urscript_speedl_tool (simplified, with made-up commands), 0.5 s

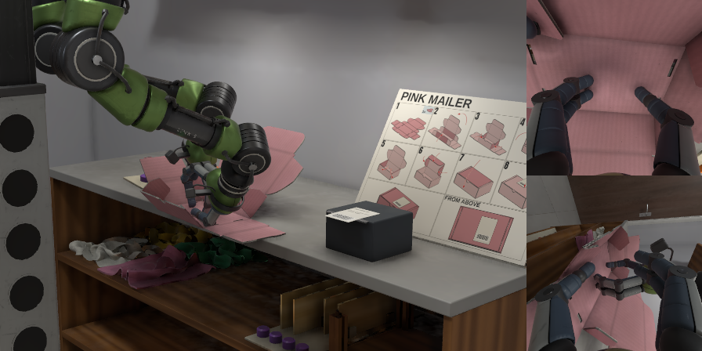R -143 410 1691, -57 25 79, -15 -97 19, 55, tips 0 -36 145, 12 36 147, -12 36 147. L -137 456 1795, 0 100 0, -58 0 82, 58, tips 0 38 146, 12 -37 147, -12 -38 147. Base. Camera 476, 0 21 98, 100 0 0

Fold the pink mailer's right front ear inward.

right: speedl(in_tool([-0.026, -0.012, -0.109, 0.00, 0.00, 0.02]), a=5)
right: rq_move(144)
right: set_thumb([0.000, 0.000, 0.000])
right: set_index([0.000, 0.000, 0.000])
right: set_middle([0.000, 0.000, 0.000])
left: speedl(in_tool([0.000, 0.000, 0.000, 0.00, 0.00, 0.00]), a=5)
left: rq_move(134)
left: set_thumb([0.000, 0.000, 0.000])
left: set_index([0.000, 0.000, 0.000])
left: set_middle([0.000, 0.000, 0.000])
set_base([0.000, 0.000, 0.000])
